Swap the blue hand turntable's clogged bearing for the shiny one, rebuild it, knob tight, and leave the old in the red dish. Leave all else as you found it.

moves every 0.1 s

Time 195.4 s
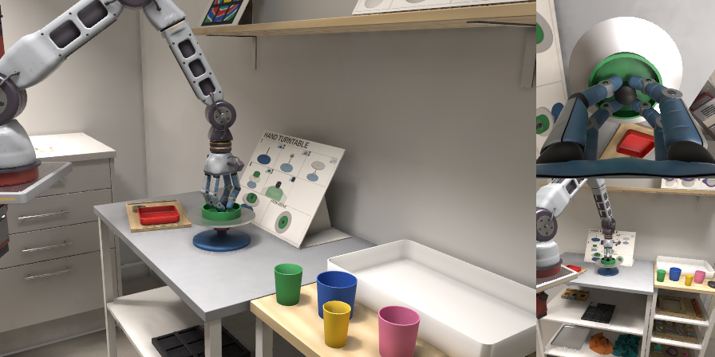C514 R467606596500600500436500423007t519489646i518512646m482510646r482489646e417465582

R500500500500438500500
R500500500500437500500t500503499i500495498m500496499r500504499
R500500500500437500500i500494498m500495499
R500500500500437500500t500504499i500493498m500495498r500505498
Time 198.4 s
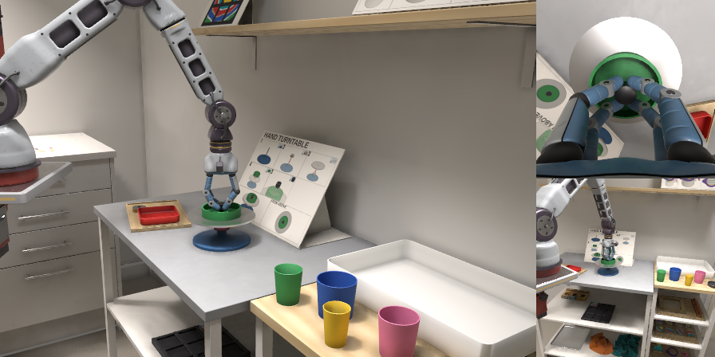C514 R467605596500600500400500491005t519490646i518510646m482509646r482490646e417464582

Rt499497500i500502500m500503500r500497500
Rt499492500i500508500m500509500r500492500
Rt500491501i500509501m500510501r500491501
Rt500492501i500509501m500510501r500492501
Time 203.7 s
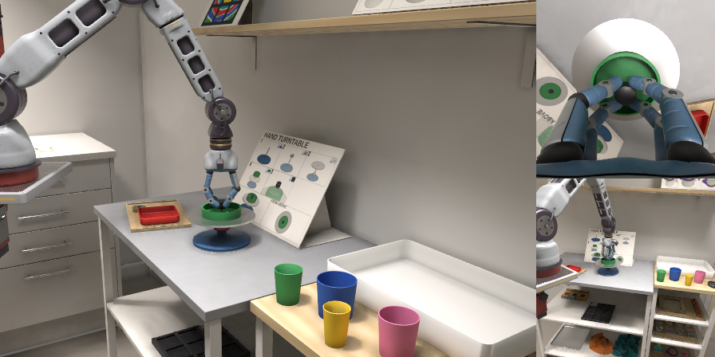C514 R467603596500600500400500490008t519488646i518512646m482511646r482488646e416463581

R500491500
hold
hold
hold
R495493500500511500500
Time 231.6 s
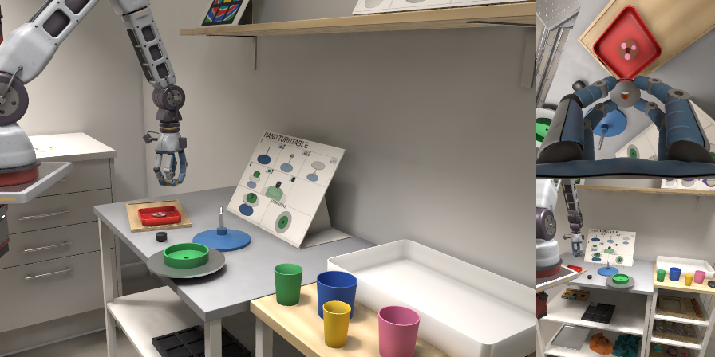C514 R428598629499600501536499593022t519481645i518519645m482519645r482481645e393452602

R553501452499517499500
R553501452499516499500i501485494m501485494r501516494
R553500452499516499500
R552501454500515500500
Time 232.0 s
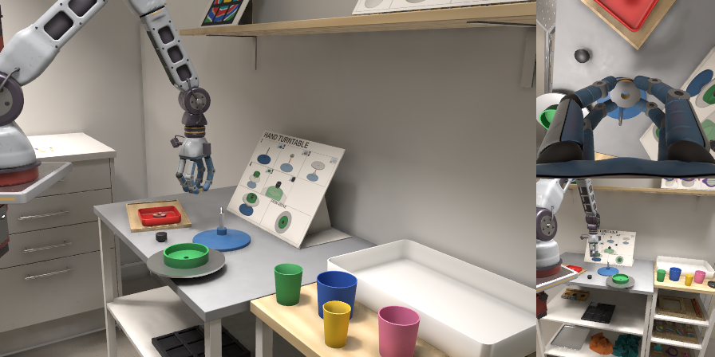C514 R450598610500600501556500583022t519481645i518519645m482519645r482481645e405455590

R547502458499514500500
R537504466499512499500
R526508477499508499500
R515508488500505499500
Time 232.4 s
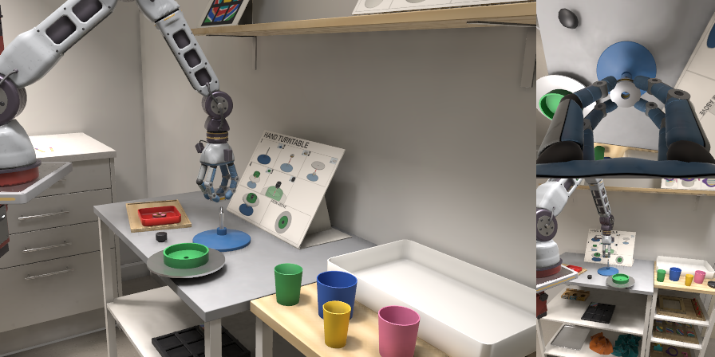C514 R466600597500600500569500572022t519481645i518519645m482519645r482481645e413460581

R506505496
hold
hold
hold
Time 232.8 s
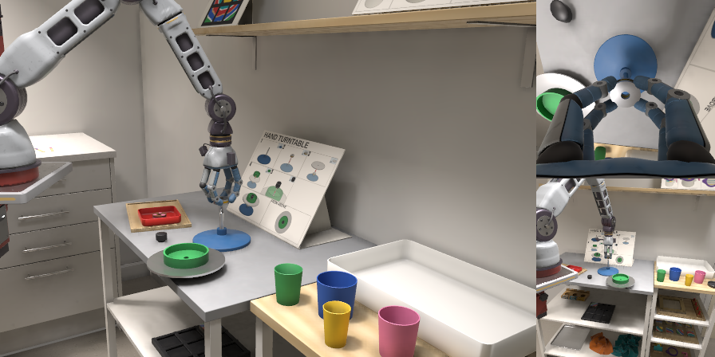C514 R467601595500600500570499571022t519481645i518519645m482519645r482481645e414462581

R500504500
R500509500
R500513500
R500514501
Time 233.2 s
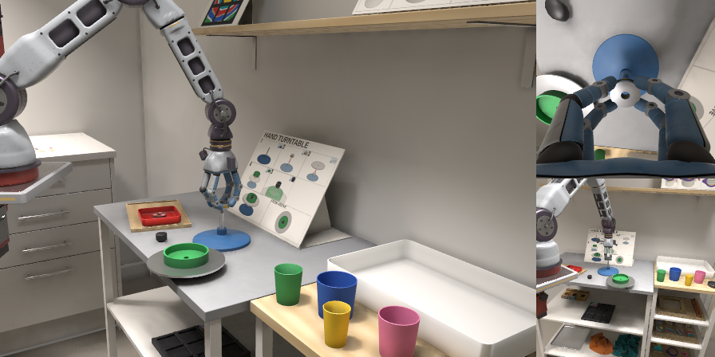C514 R467605595500600500570500571022t519481645i518519645m482519645r482481645e416464581

R500517501
R500521500
R500526500
R500529500
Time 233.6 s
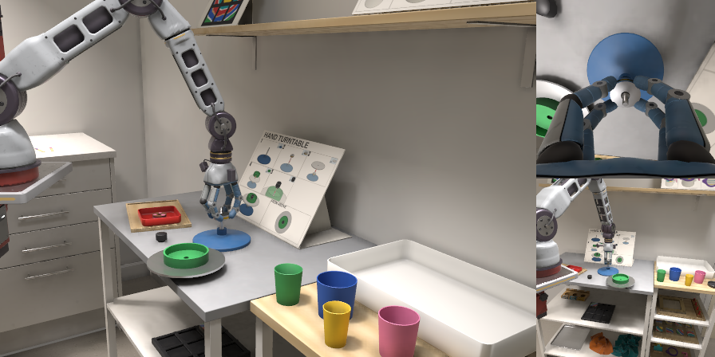C514 R467614596500600500570500571022t519481645i518519645m482519645r482481645e420469582

R500524500i501484494m501485494r501517494
R500516500i501484494m501485494r501517494
Ri501484494m501485494r501517494
R500502500i501484494m501485494r501517494
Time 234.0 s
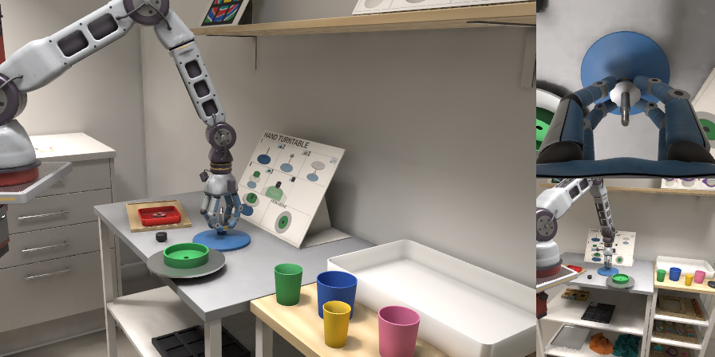C514 R467620596500600500570500571022t519481645i518519645m482519645r482481645e424475583

Ri501484494m501485494r501517494
Ri501484494m501484494r501517494
Ri501484494m501484494r501517494
R500501500t500505498i501492497m501492497r501509497
R500502500t500499500i500499500m500499500r500501500
Ri500501500m500501500r500499500
hold
Rt500499500i500501500m500501500r500499500
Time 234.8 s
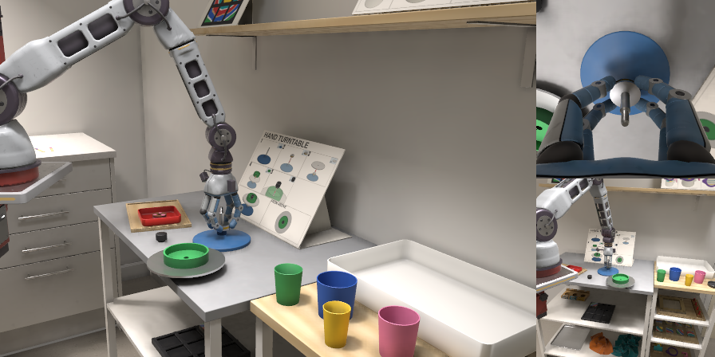C514 R467620596500600500570499571025t519479645i518521645m482521645r482479645e424475583

Ri500501500m500501500
Rt500495500i500505500m500505500r500496500
Rt499489501i500511501m500511501r500490501
R500496500t499486501i500514501m500514501r500486501
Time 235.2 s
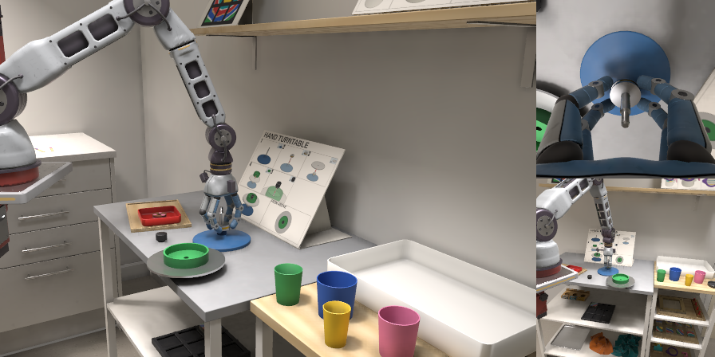C514 R467620596500600500570499571036t519473646i518526646m482526646r482474646e424475583

R500487500t500488501i500513501m500513501r500487501
R500475500t500490500i500512500m500511500r500488500
R500463500t500490500i500511500m500511500r500489500
R496455491501502502500t500489500i500511500m500511500r500489500
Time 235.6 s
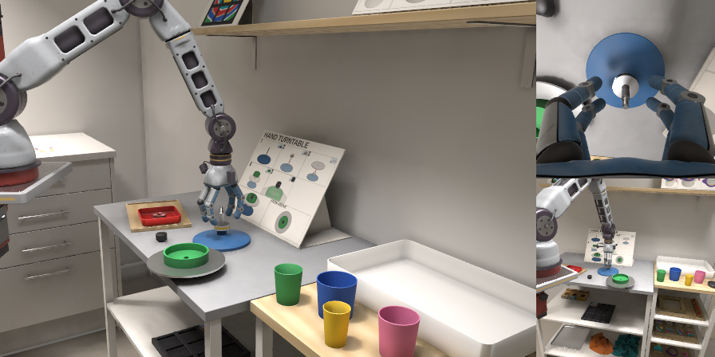C514 R467612596501600500570499571067t518458647i518541647m482541646r482458647e420468582

R489450476504506506500t500489500i500511500m500512500r500488500
R481460457507511511500t500489500i500512500m500512500r500488500
R474480443511515516500t500489500i500512500m500512500r500488500
R469500434515519519500t500489500i500511500m500511500r500489500
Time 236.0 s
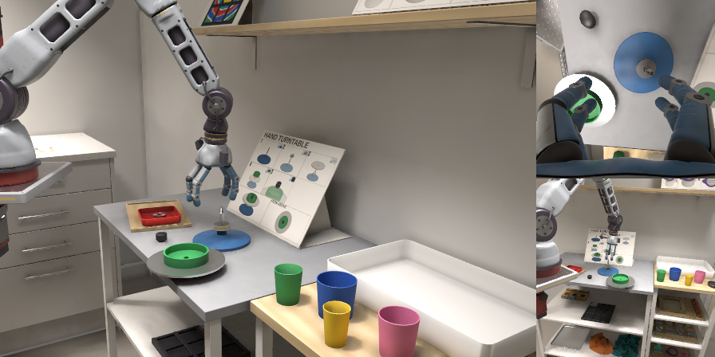C514 R460596581488599510579503561096t518444647i518556647m482556647r482444647e413458569

R468509430521523520500t500490500i500511500m500511500r500489500
R467512430526526518500t500491500i500511500m500511500r500489500
R467514430531528515500t500489500i500511500m500511500r500489500
R466513433533530510500t500493500
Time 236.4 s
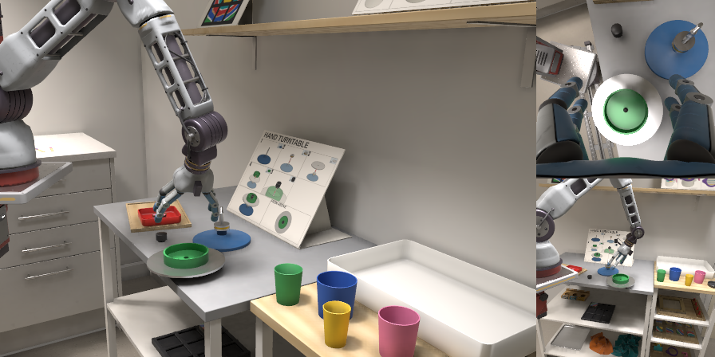C514 R447600554475584548594509533125t518430647i518571647m482571647r482429647e418466537

R467513436534533505500
R467514439534535500500
R467520440534537495500
R469528445534539491500
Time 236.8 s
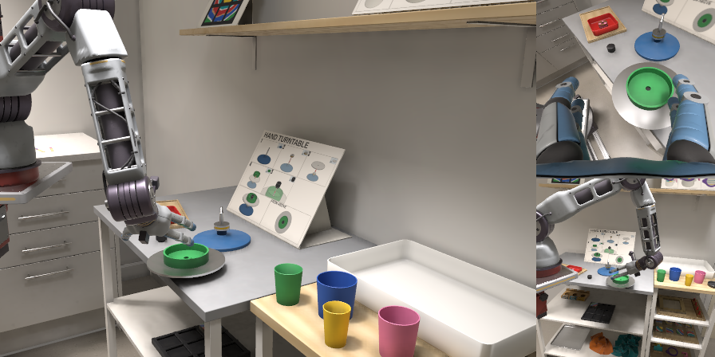C514 R436605530506550586599505490126t518426647i518574647m482574647r482426647e408485496

R478541462531535488500
R490551482526529487500
R498548499520524487500
R501537505516520488500
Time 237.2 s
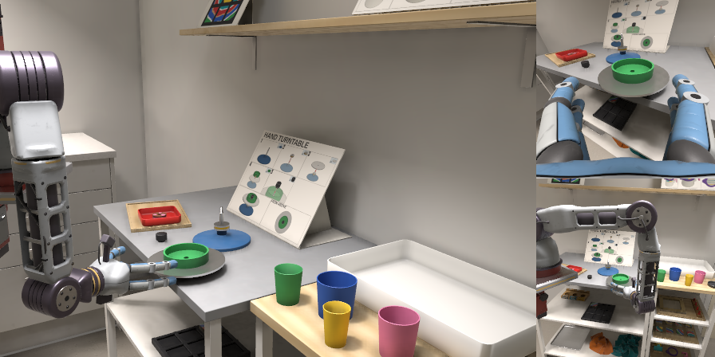C514 R432621519549511586587501450126t518426647i518574647m482574647r482426647e396521472

R501521505509513492500
R501509503
hold
R501500501500500500500
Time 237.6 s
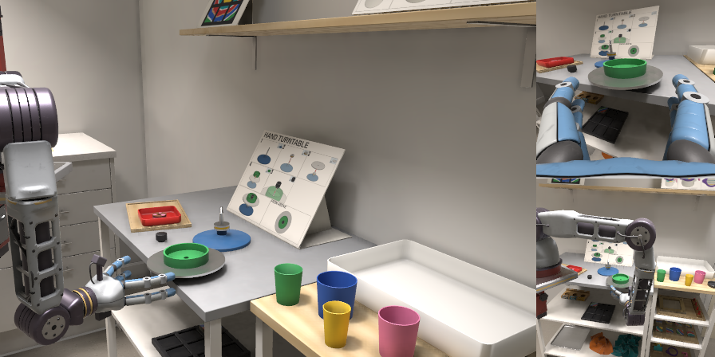C514 R432626520559500580580500441126t518426647i518574647m482574647r482426647e394532470

hold
hold
R503500505
R506499509
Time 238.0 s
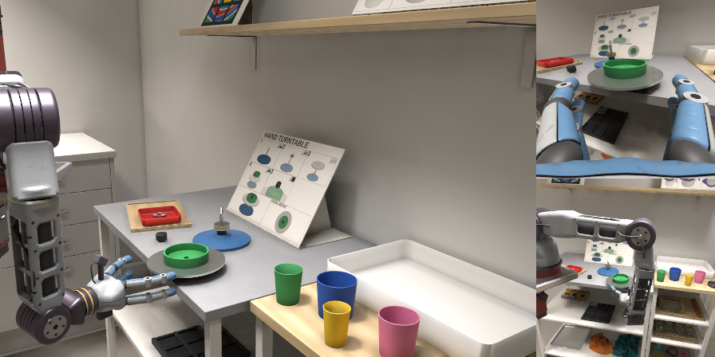C514 R433626522560500580580500440126t518426647i518574647m482574647r482426647e395532471

R509500513
R510500514500500499500
R515500521
R521500528
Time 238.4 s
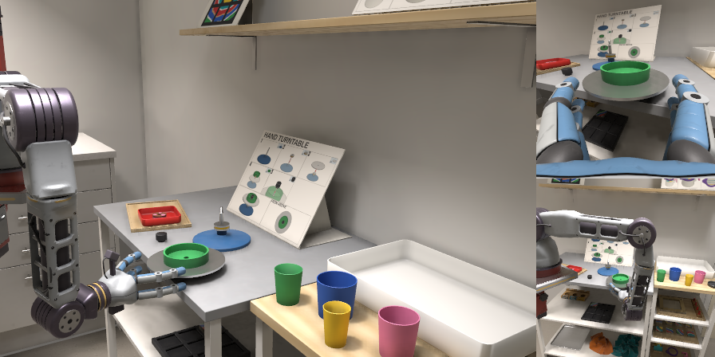C514 R438626529560500580580499440126t518426647i518574647m482574647r482426647e401532475

R526500534
R526500534
R521500528
R516500521500500500500
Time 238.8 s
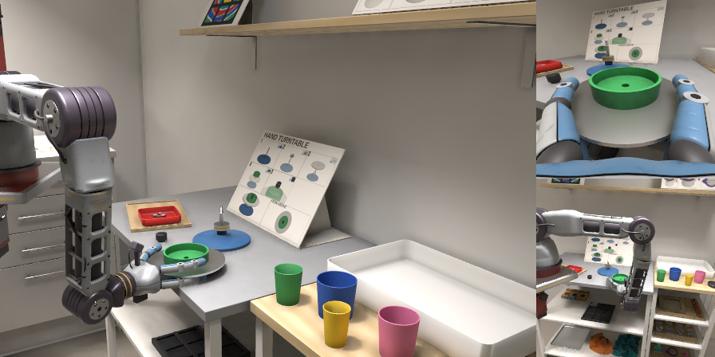C514 R447626541559500580580499441126t518426647i518574647m482574647r482426647e413532486

R511500514
R508500511
R504500505
hold
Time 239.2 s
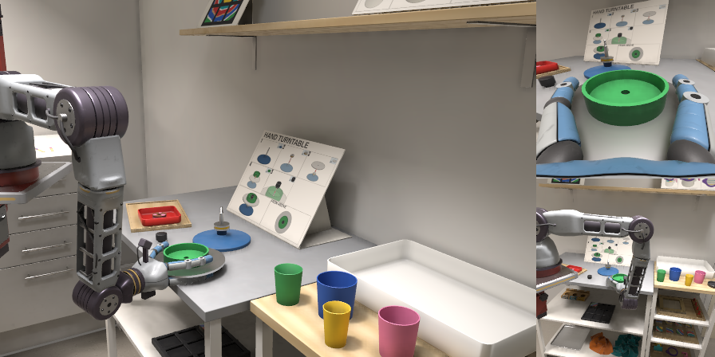C514 R450626545559500581581499441126t518426647i518574647m482574647r482426647e417532490

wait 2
Rm500501499r500498498
Rm500495501r500504501
Rm500483505r500517505
Rm500483505r500517505
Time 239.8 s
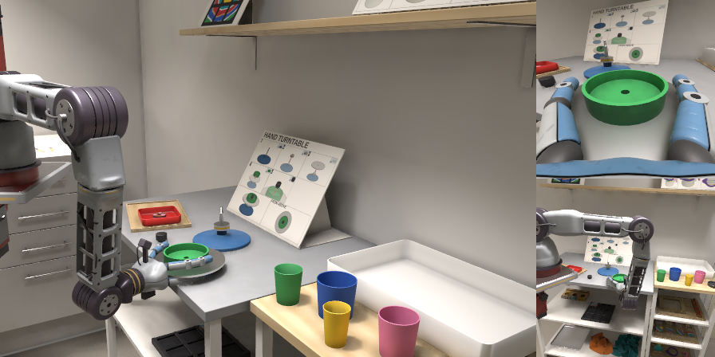C514 R450626545559500580580499441126t518426647i518574647m482564650r482435650e417532490

Rm500483504r500517504
Rm500482503r500518503
Rm500482502r500518502
Rm500482501r500518501
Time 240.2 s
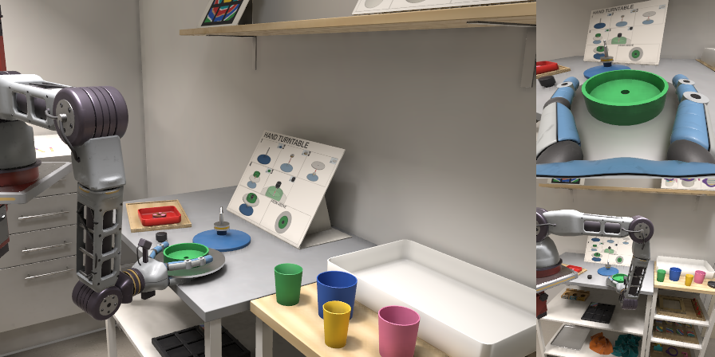C514 R450626545559500580580499441126t518427647i518574647m482543653r482457653e417532490

Rm500482500r500518500
Rm500483499r500517499
Rm500484498r500517498
Rm500483497r500517497
Rm500483497r500517497
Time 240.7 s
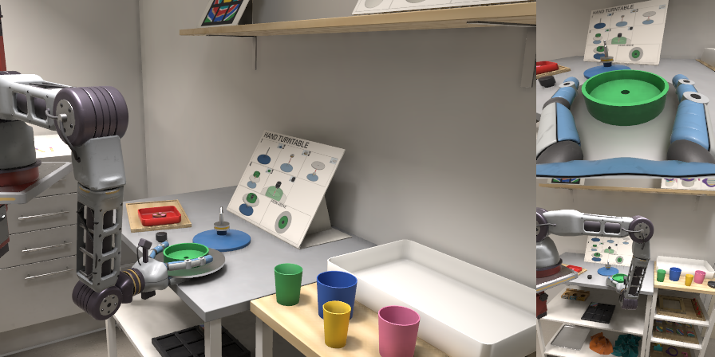C514 R450626545559499580580499441126t518426647i518574647m482530653r482468653e417532490

R500495500
R500487500
R500475500
R500464499
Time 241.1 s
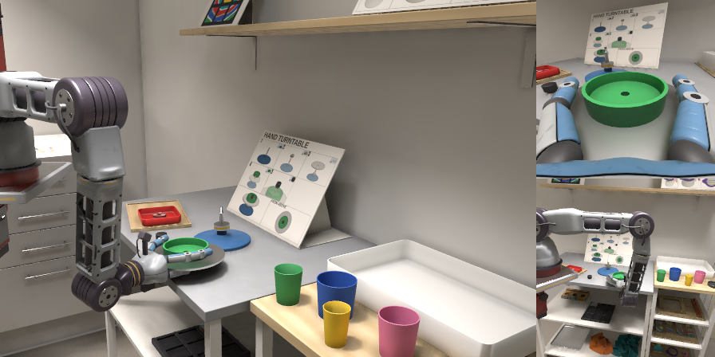C514 R450620545560500580580499440126t518426647i518574647m482530653r482469653e417528490

R501454501
R502448505
R505449514
R509456524
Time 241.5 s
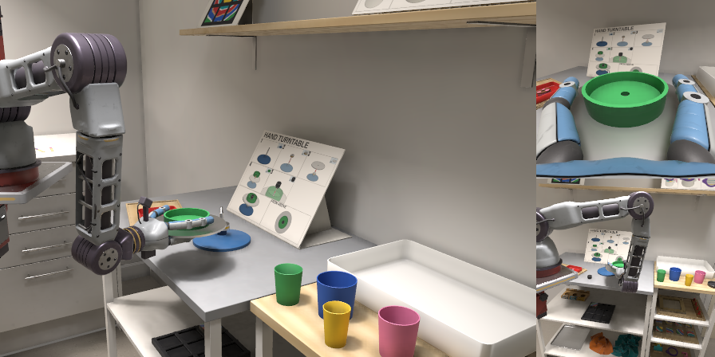C514 R451600548560500580580499440126t518426647i518574647m482529653r482469653e417509494

R513468536
R516482544
R518493549
R518498550
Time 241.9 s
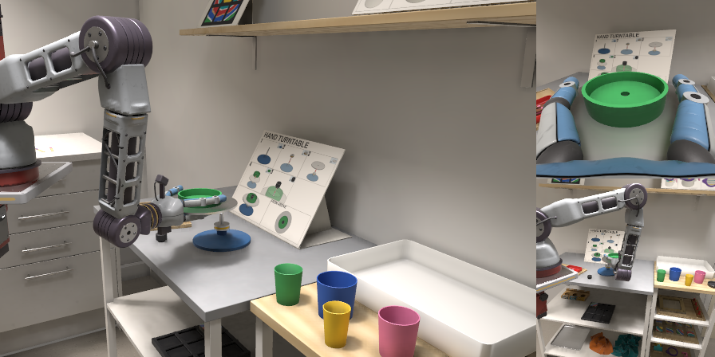C514 R458594566559500581581499441126t518426647i518574647m482529653r482469653e425500510

R518498551
R518499551
R517500547
R514501541
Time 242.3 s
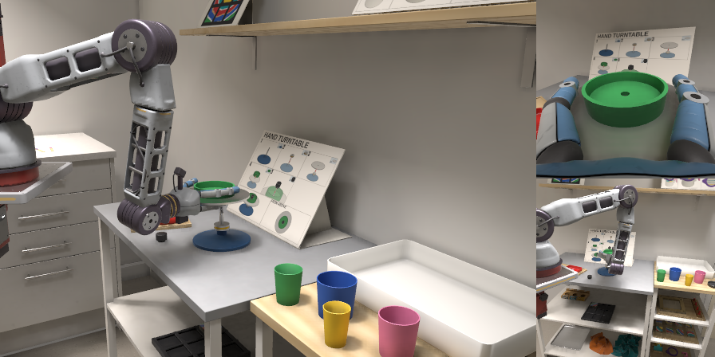C514 R464594586559499581581499441126t518426647i518574647m482529653r482469653e434500531

R511502532
R508505522
R505505512
hold
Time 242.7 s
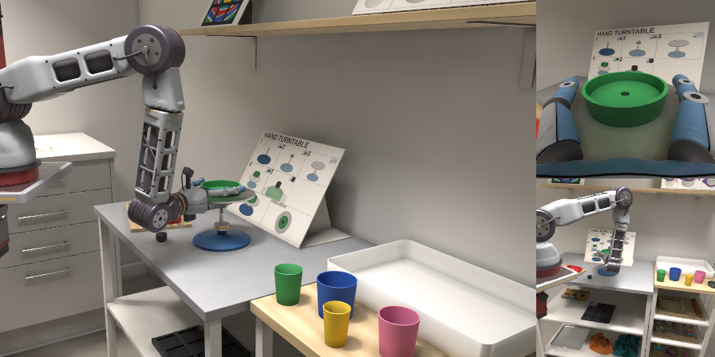C514 R467596594559499581580499441126t518426647i518574647m482529653r482469653e437502542

hold
hold
hold
R500502501
R500506501501500499500
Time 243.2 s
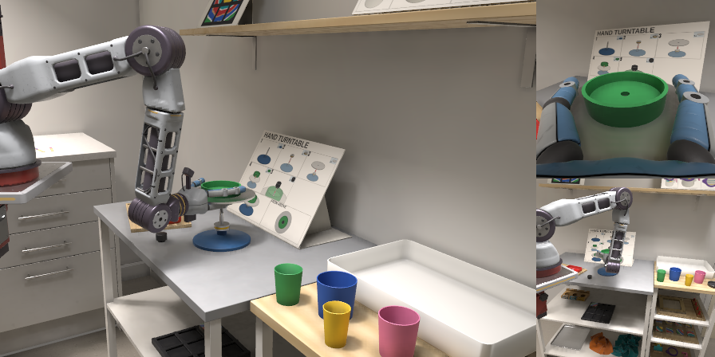C514 R467597594559499580580499441126t518426647i518574647m482529653r482469653e438503542

R500510501502500499500
R500512500
R500513500
R500515500
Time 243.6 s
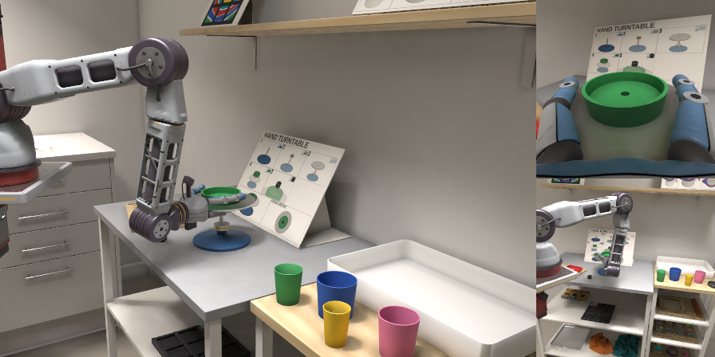C514 R467602595559497580580499441126t518426647i518574647m482529653r482469653e439509542

R500520500
R500524500
R500522500
R499516500
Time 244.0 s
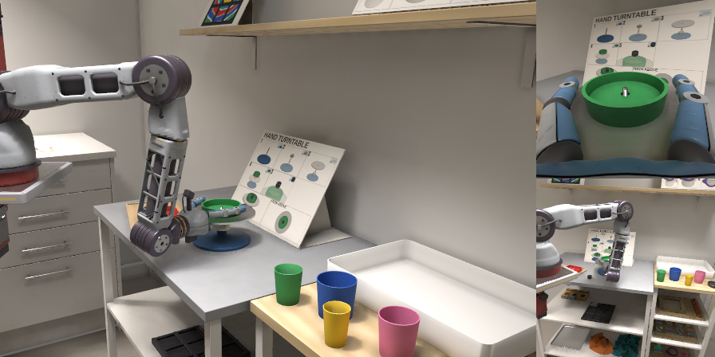C514 R467611595559497581581499441126t518426647i518574647m482529653r482469653e441518542

R499509500
hold
hold
Rm500511500r500489500
Rm500518500r500482500
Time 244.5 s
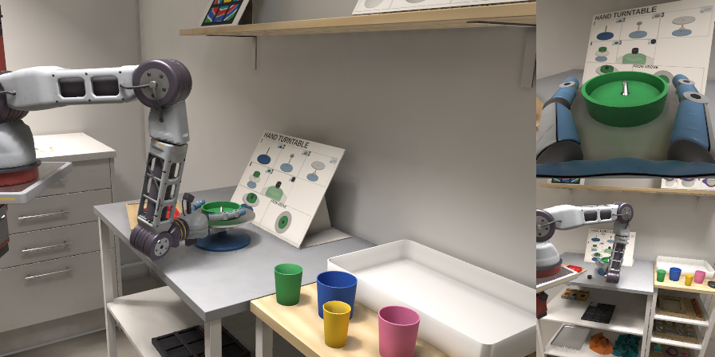C514 R467612595559497580580499441126t518426647i518574647m482531653r482468653e441520542

Rm500518500r500482500
Rm500518498r500482498
Rm500518497r500482497
Rm500518496r500483496
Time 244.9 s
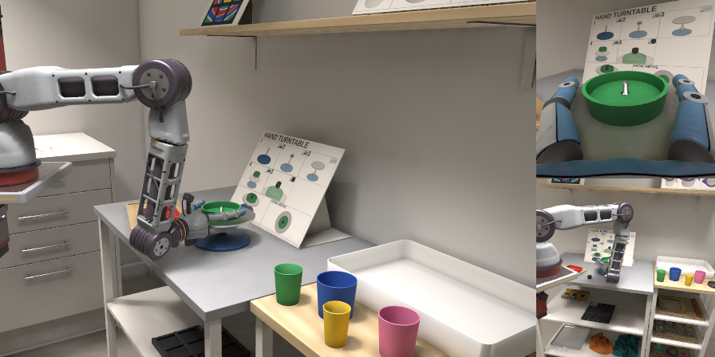C514 R467612594559498580580499441126t518427647i518574647m482554652r482444652e441520542

Rm500517495r500483495
Rm500514496r500488496
Rm500509497
hold
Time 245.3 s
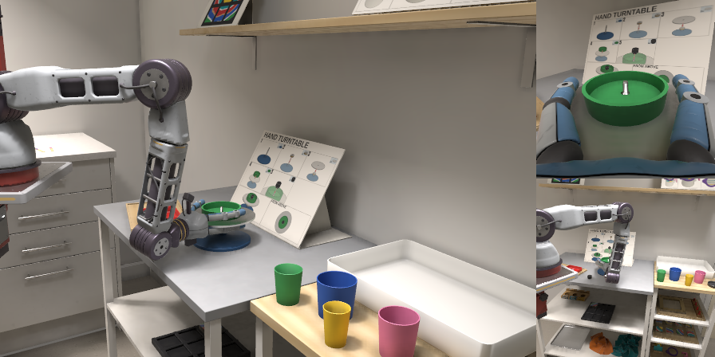C514 R467612594559498580580500441126t518426647i518574647m482573647r482427647e441520542

hold
R501502501
R500503500
R497502495
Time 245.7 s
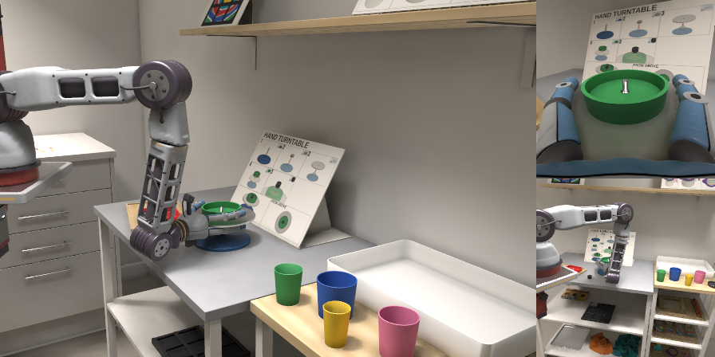C514 R467613594559498580581499441126t518426647i518574647m482574647r482426647e441521542

R492501490
R487500483
R482500477
R477500469
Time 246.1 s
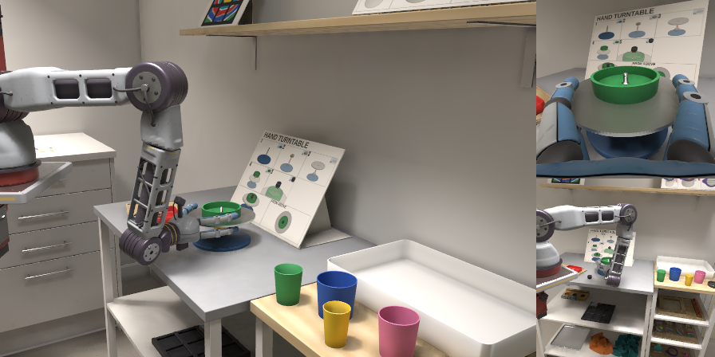C514 R461613587560498580580499440126t518426647i518574647m482574647r482426647e439522534

R472500464
R470500460
R469499460500499501500
R470492464499495505500
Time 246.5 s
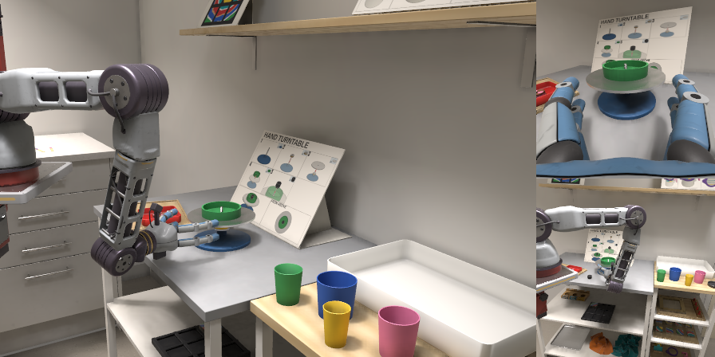C514 R449613571559498581581500441126t518426647i518574647m482574647r482426647e432522513

R472482470496490509500
R478468483490482509500
R485458497483474507500
R491455509475468504500
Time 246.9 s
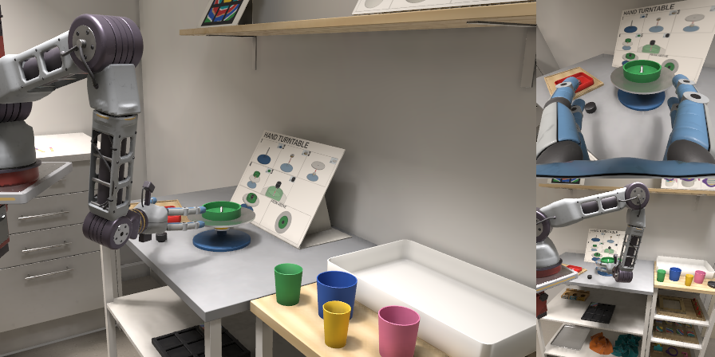C514 R441600566536518592593502464126t518426647i518574647m482574647r482426647e422500505

R493457517469464501500
R492462526463461498500
R488468535459459496500
R485478541458460493500
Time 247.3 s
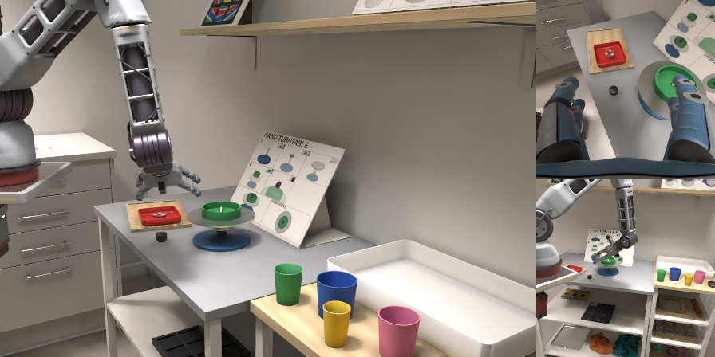C514 R434588576491563577598493517126t518426647i518574647m482574647r482426647e413463532

R484487544460461490500
R484500544463463487500
R483512542466465485500
R486526534471468485500
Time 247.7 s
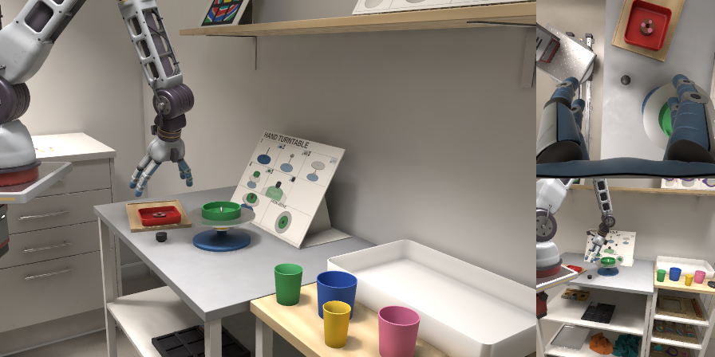C514 R427591591479593529576497565126t518426647i518574647m482574647r482426647e402447565

R490537525477473486500
R495543514483478487500
R496543507488483487500
R498538502492487489500
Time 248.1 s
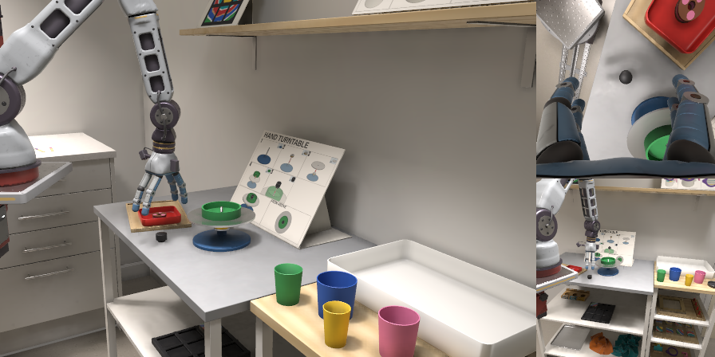C514 R425607596493600503554502584126t518426647i518574647m482574647r482426647e405453584

R498532501496490490500
R499524500499493493500
R499518500
R500512500
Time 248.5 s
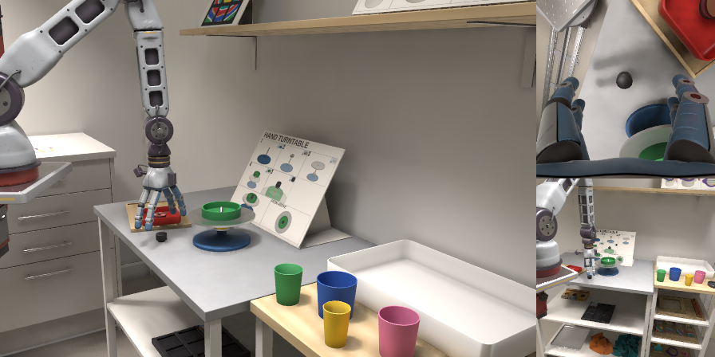C514 R425617596500600500547500588126t518426647i518574647m482574647r482426647e410460590

hold
hold
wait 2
R499504499t500502500i500498500m500498500r500502500
R499508499t500506500i500495500m500494500r500505500
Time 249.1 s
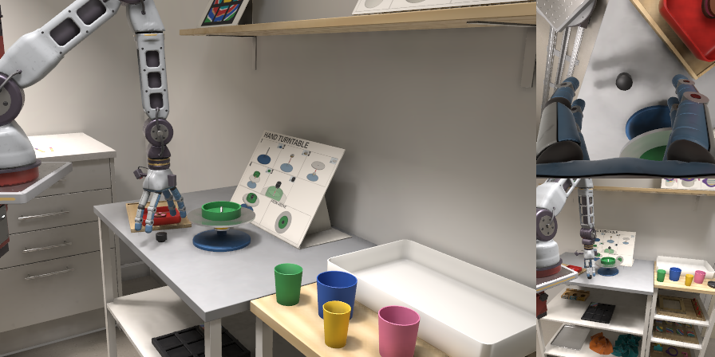C514 R425618596500600500547500588126t518427647i518573647m482573647r482427647e412462590

R499512499t500508500i500492500m500492500r500508500
R499514499t500510500i500490500m500490500r500510500
R499515499t500509499i500490499m500490499r500510499
R500514499t500507499i500490499m500490499r500510499
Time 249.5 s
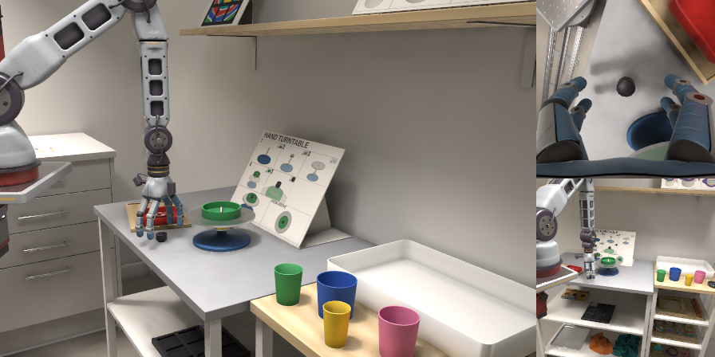C514 R424623595500600500547500588106t518439647i518561647m482561647r482439647e415467592

R500511500t500505500i500490500m500490500r500510500
R500509500t500506500i500490500m500490500r500510500
R500507500500500500500t500507500i500489500m500489500r500511500
R500506500t500508500i500489500m500489500r500511500
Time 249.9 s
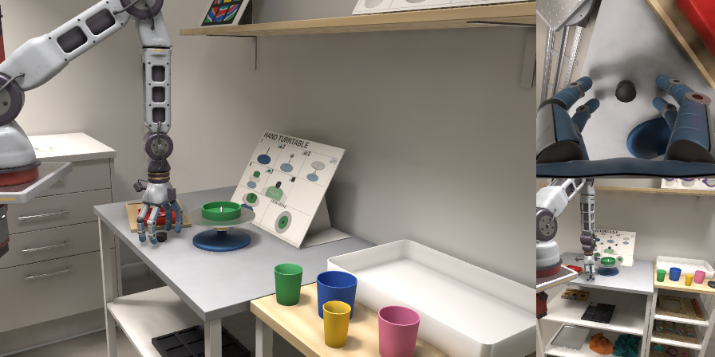C514 R424627595500600500547500588085t518447646i518548647m482548646r482452647e418471593

R500504500t500508500i500489500m500489500r500511500
Rt500508500i500489500m500489500r500511500
Rt500508500i500489500m500488500r500512500
Rt500508500i500489500m500488500r500512500
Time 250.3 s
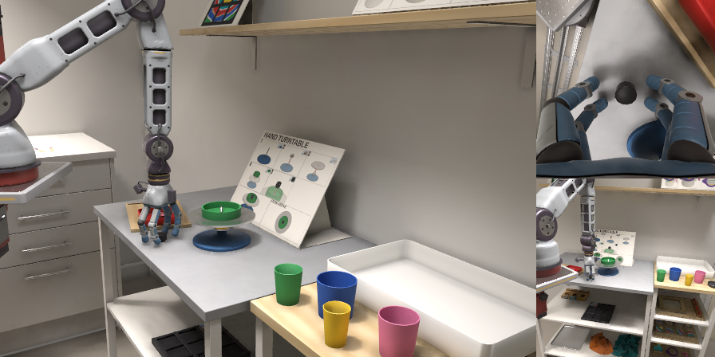C514 R425628595500600500547500588062t518458646i518535647m482535646r482465647e418472593

Rt500509500i500488500m500488500r500512500
Rt500510500i500495500m500495500r500505500
Rt500510500i500495500m500496500r500504500
Rt500510500i500495500m500496500r500504500
